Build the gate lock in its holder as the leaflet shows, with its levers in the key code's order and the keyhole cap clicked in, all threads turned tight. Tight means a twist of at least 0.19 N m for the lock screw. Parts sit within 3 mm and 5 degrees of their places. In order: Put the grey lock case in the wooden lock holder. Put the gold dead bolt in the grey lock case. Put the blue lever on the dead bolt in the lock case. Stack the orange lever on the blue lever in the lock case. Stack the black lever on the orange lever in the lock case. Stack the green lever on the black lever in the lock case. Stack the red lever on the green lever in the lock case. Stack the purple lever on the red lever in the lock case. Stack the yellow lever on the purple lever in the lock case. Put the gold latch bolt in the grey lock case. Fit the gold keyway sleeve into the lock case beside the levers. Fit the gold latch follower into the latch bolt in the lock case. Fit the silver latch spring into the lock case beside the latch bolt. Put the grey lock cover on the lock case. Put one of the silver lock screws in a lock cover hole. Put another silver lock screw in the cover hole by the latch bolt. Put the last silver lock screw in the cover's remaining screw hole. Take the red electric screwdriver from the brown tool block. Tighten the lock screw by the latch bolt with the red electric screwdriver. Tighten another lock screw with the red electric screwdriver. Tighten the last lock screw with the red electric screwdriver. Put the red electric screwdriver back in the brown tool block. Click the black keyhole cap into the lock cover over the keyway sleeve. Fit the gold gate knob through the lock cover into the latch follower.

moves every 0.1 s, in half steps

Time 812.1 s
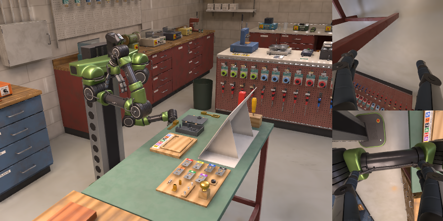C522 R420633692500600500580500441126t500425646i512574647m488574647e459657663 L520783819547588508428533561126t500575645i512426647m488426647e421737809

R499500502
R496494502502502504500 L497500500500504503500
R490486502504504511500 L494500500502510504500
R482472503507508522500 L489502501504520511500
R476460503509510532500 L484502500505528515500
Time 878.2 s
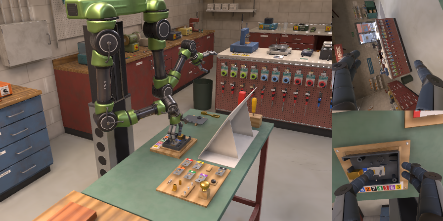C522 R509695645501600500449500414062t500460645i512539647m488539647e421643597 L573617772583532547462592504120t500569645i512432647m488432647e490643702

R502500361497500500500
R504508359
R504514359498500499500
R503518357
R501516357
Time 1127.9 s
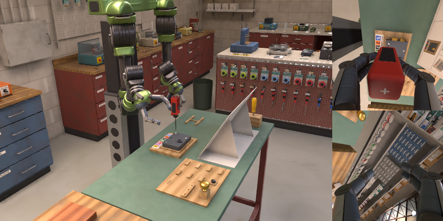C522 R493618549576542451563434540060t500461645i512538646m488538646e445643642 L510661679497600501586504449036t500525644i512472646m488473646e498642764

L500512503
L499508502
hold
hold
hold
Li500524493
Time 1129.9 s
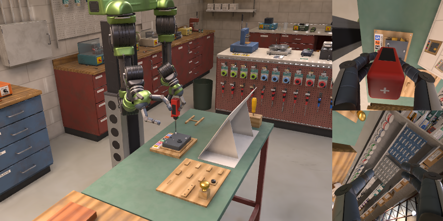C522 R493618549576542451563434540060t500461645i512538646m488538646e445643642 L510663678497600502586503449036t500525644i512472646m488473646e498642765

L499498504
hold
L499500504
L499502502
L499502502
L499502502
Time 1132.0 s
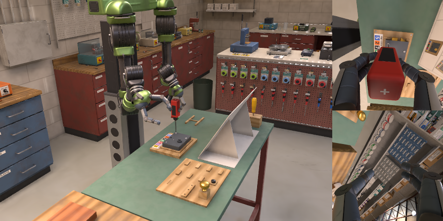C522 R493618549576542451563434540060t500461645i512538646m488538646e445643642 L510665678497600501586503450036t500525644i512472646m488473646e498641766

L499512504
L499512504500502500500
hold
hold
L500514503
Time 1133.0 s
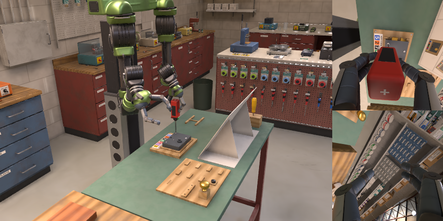C522 R493618549576542451563434540060t500461645i512538646m488538646e445643642 L509665678497600501586503449036t500525644i512472646m488473646e498641766

hold
hold
L499512504
hold
hold
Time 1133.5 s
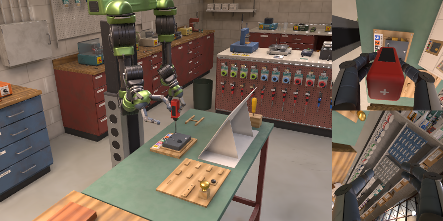C522 R493618549576542451563434540060t500461645i512538646m488538646e445643642 L509666678497600501586503449036t500525644i512472646m488473646e498641766

hold
hold
hold
L500510503
hold
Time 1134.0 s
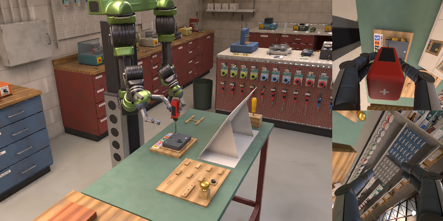C522 R493618549576542451563434540060t500461645i512538646m488538646e445643642 L509666678497600501586503449036t500525644i512472646m488473646e498641767

L500510503
hold
L500510503
hold
L500510503
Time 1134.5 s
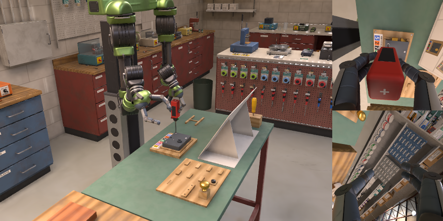C522 R493618549576542451563434540060t500461645i512538646m488538646e445643642 L509666678497600501586503450036t500525644i512472646m488473646e498641767

hold
hold
hold
L499512502
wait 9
L500506503
L500500503500502500500
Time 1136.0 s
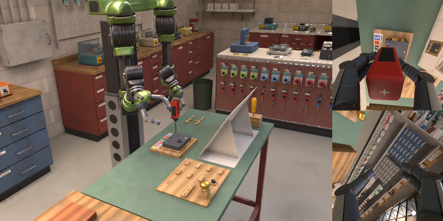C522 R493618549576542451563434540060t500461645i512538646m488538646e445643642 L509666678497600500587503451036t500525644i512472646m488473646e498641766

L500500503500490500500
L500500503500480500500
L500500503500480500500
hold
L497496503
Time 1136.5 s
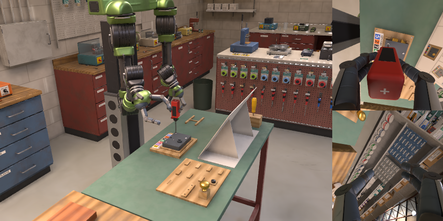C522 R493618549576542451563434540060t500461645i512538646m488538646e445643642 L510666678497600500591503460036t500525644i512472646m488473646e498642765

L497490503
L497480503
L500468503
L500456503
L509450505500496500500
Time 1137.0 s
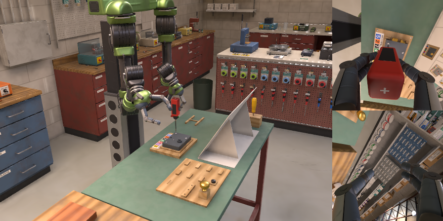C522 R493618549576542451563434540060t500461645i512538646m488538646e445643642 L510662678497600500592503460036t500525644i512472646m488473646e498642763

L535456520503486500500
L568468535504476501500
L597480550507466501500
L616484559507458501500
L625488564506454500500
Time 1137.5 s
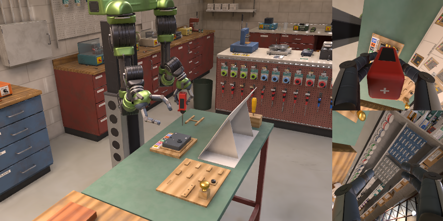C522 R493618549576542451563434540060t500461645i512538646m488538646e445643642 L523656685495600503597505476036t500525644i512472646m488473646e495642761

L628488567506454500500
L628488570506454500500
L627488571504454498500
L625486573503452497500
L625486575501452496500
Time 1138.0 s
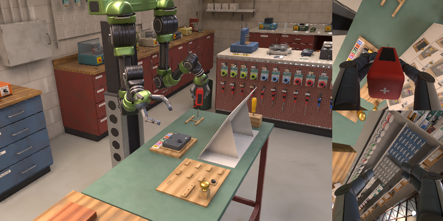C522 R493618549576542451563434540060t500461645i512538646m488538646e445643642 L549654698493600503599507509036t500525644i512472646m488473646e492643753

L624486577501454496500
L623488581498454496500
L622488583497454495500
L620490584494454495500
L618490587492456493500
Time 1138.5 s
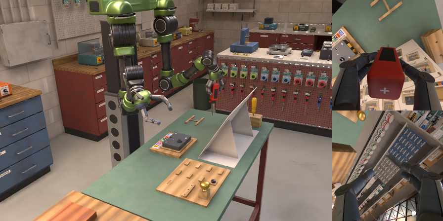C522 R493618549576542451563434540060t500461645i512538646m488538646e445643642 L574652714494600499591506540036t500525644i512472646m488473646e500644744

L618494587492456493500
L618498587492456493500
L620502584492456493500
L621508580495456496500
L624512574500456497500
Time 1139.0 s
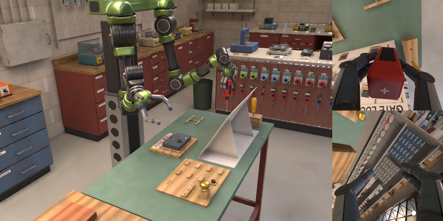C522 R493618549576542451563434540060t500461645i512538646m488538646e445643642 L599652730498600492575506566036t500525644i512472646m488473646e516642741

L626516565506456500500
L623520557508458499500
L602522544510464501500
L576524532507474501500
L544520520506484500500
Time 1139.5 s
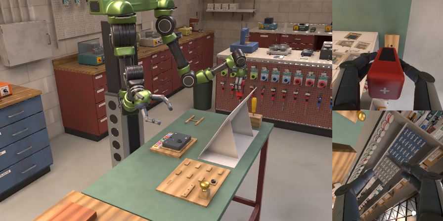C522 R494618549576542451563434540060t500461645i512538646m488538646e445643643 L621657742499600496555504583036t500525644i512472646m488473646e534636740

L520516510
L505512504
L500508500
L498506499
hold
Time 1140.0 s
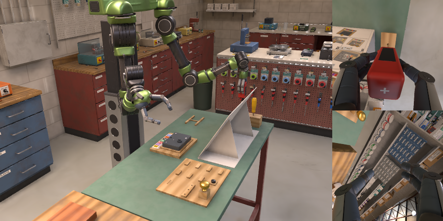C522 R493618549576542451563434540060t500461645i512538646m488538646e445643643 L624660743499600497552503585036t500525644i512472646m488473646e536635740

hold
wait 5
L497496500
hold
L496496499
hold
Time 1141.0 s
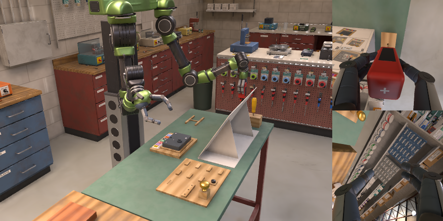C522 R494618549576542451563434540060t500461645i512538646m488538646e445643643 L624660742499600498552503585036t500525644i512472646m488473646e536636740

hold
hold
L501496498
L504494495
L507494492
L507494492
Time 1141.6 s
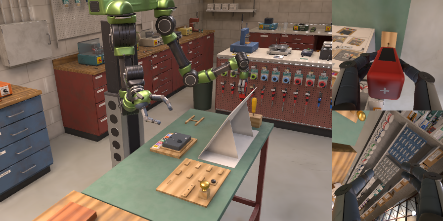C522 R493618549576542451563434540060t500461645i512538646m488538646e445643643 L625660742499600498552503585036t500525644i512472646m488473646e536635740

L504496495
L501498498
L497506500
L497512500
L497520500
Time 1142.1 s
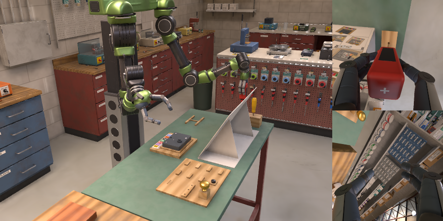C522 R493618549576542451563434540060t500461645i512538646m488538646e445643643 L626661741499600498552503585036t500525644i512472646m488473646e537635740

L497526500
L497546500
L496566502
L496584502
L495600503499500504500
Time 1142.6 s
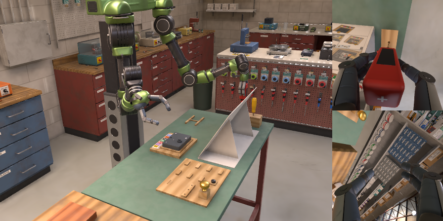C522 R492618548576542451563433540060t500461645i512538646m488538646e445643643 L626665740501600498552501585035t500524643i512472645m488472645e536635740

L498600506
L498584506
L495570503
hold
hold
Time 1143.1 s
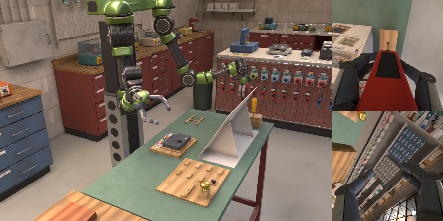C522 R492618549576542451562433540060t500461645i512538646m488538646e445643643 L626669741502600498552501585035t500526643i512473645m488473644e535636740

hold
hold
hold
hold
hold
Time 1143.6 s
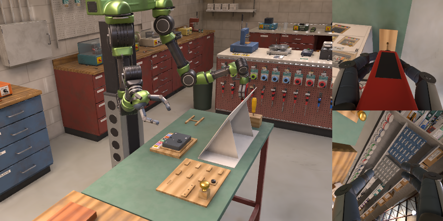C522 R492618549576542451563433540060t500461645i512538646m488538646e445643643 L626669741502600498552500585035t500526643i512473645m488473644e535636740

hold
hold
hold
hold
hold
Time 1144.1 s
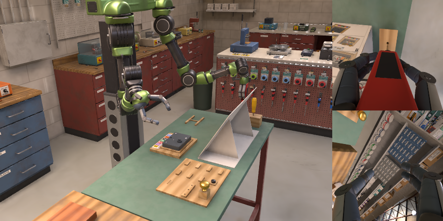C522 R492618549576542451563433540060t500461645i512538646m488538646e445643643 L626669741502600498552500585035t500525643i512473645m488473644e535636740

hold
hold
hold
hold
hold
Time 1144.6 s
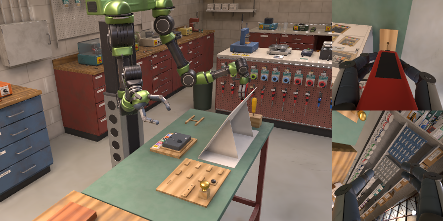C522 R492618549576542451563433540060t500461645i512538646m488538646e445643643 L626669741502600498552501585035t500525643i512473645m488473644e535636740

hold
hold
hold
hold
hold
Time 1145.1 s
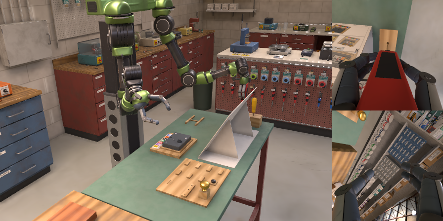C522 R492618549576542451563433540060t500461645i512538646m488538646e445643643 L626669741502600498552501585035t500525643i512473645m488473644e535636740

hold
hold
hold
L493556499
L493546499
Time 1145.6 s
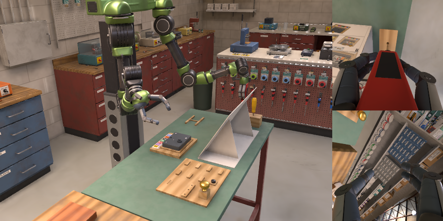C522 R492618549576542451563433540060t500461645i512538646m488538646e445643643 L626669741502600498552500585035t500526643i512473645m488473644e535636740

L493536499
L493526499
L493516499
L493506499
L493498499
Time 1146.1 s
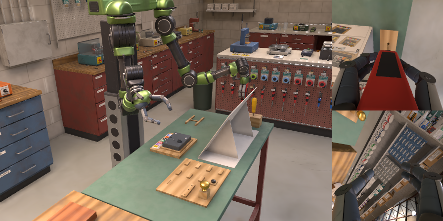C522 R493618549576542451563434540060t500461645i512538646m488538646e445644642 L626668741500600498552501585036t500526643i512474645m488474645e535636740

L494490500
L494490500
Lt500472489i500522493m500522494
hold
hold
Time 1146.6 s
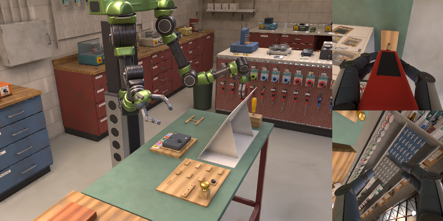C522 R493618549576542451563434540060t500461645i512538646m488538646e445644642 L626667741499600497552503585036t500526644i512473646m488473646e535636740

hold
hold
L499498502
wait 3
L495498503500500497500
L492498506501498496500
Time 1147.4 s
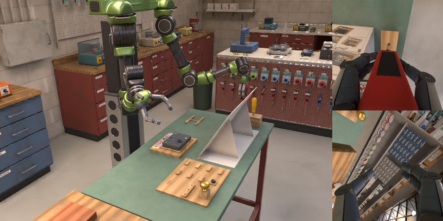C522 R493618549576542451563434540060t500461645i512538646m488538646e445643642 L625667741500600497552503585036t500526644i512473646m488473646e535636740

L489498509502498494500
L489496509504496493500
hold
hold
hold
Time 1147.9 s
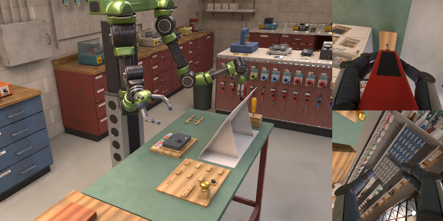C522 R493618549576542451563434540060t500461645i512538646m488538646e445643642 L624667742503600499550499586036t500526644i512473646m488473646e532637740

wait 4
L497498500
L498500499
L498502499
L500506500
L499510502
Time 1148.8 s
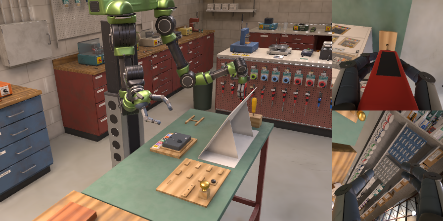C522 R493618549576542451563434540060t500461645i512538646m488538646e445643643 L625668742503600499550499586036t500526644i512473646m488473646e532637740

L499512502
L496514502
L497512500
L497508500
hold
